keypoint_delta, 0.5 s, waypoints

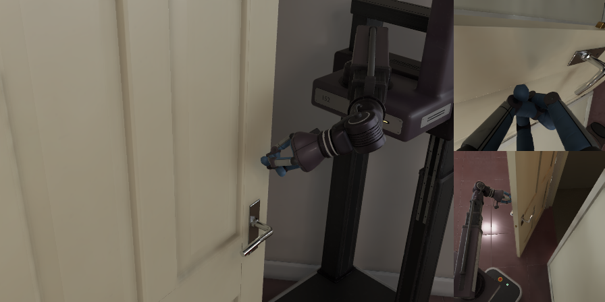R 90 669 1182, -85 47 24, 24 75 -62, 33, tips 0 31 98, -16 -6 125, 15 -19 108. Camera 1875, 1 47 88, 100 -1 0

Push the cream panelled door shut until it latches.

R482500516503511490496489508t500478529i517504405m481517419
